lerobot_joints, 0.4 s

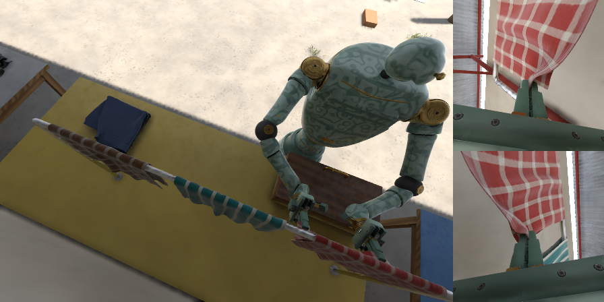R joints 78 21 -98 77 -34 -97 64, 665 -107 380, 74 0 67, -67 -1 74, 2. L joints 56 22 -61 80 -69 -67 47, 667 136 385, 75 -1 67, 67 1 -75, 2. Torso joints 352. Base. Camera 811 -369 1073, -39 -9 -92, -37 93 6
{"right_j1.pos": 78.5, "right_j2.pos": 20.9, "right_j3.pos": -98.2, "right_j4.pos": 76.8, "right_j5.pos": -33.7, "right_j6.pos": -96.7, "right_j7.pos": 64.0, "right_grip.pos": 2, "left_j1.pos": 56.4, "left_j2.pos": 21.7, "left_j3.pos": -61.3, "left_j4.pos": 79.5, "left_j5.pos": -69.3, "left_j6.pos": -67.0, "left_j7.pos": 47.4, "left_grip.pos": 2, "t1.pos": 351.8, "forward.pos": 0.0, "left.pos": 0.0, "turn_left.pos": 0.0}

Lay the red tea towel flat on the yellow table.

{"right_j1.pos": 82.7, "right_j2.pos": 29.1, "right_j3.pos": -95.7, "right_j4.pos": 99.2, "right_j5.pos": -24.2, "right_j6.pos": -98.5, "right_j7.pos": 49.7, "right_grip.pos": 5, "left_j1.pos": 53.4, "left_j2.pos": 27.4, "left_j3.pos": -57.1, "left_j4.pos": 100.2, "left_j5.pos": -54.4, "left_j6.pos": -65.0, "left_j7.pos": 26.3, "left_grip.pos": 4, "t1.pos": 353.0, "forward.pos": 0.0, "left.pos": 0.3, "turn_left.pos": 0.0}
